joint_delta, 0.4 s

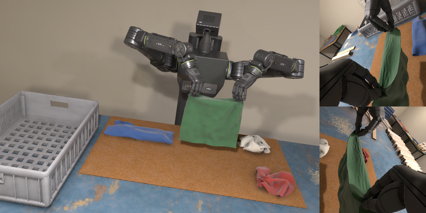R joints 129 33 -108 100 113 -54 15, 505 -32 277, 0 0 -100, 65 76 0, 0, tips 13 31 105, 18 42 105, 3 41 107, -11 39 103, -23 40 91. L joints 121 53 -96 102 111 -67 1, 506 155 285, 0 0 -100, -65 76 0, 0, tips 16 -39 103, 19 -50 105, 5 -40 106, -10 -38 102, -23 -40 92. Torso joints 620. Base. Camera 1856 -92 807, -91 -6 -41, -11 99 10

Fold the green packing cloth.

R474490444531433573562501t503525489i498487494m501492495r500500500l500500500 L465512478521453545526500t499486493i498510497m499507496r500499500l500500500
